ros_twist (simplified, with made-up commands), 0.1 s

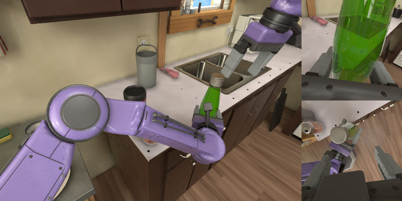R 571 -177 1233, 13 20 -97, 47 -87 -11, 94. L 619 -133 1033, 97 -17 -17, -17 -98 0, 68. Camera 137 14 1423, 79 13 -60, 16 -99 0

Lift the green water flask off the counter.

right_twist: {linear: {x: 0.015, y: 0.064, z: -0.026}, angular: {x: -0.35, y: 0.26, z: -0.54}}
right_gripper: {position: 0.094}
left_twist: {linear: {x: -0.027, y: -0.009, z: -0.021}, angular: {x: 0.00, y: 0.00, z: 0.00}}
left_gripper: {position: 0.058}
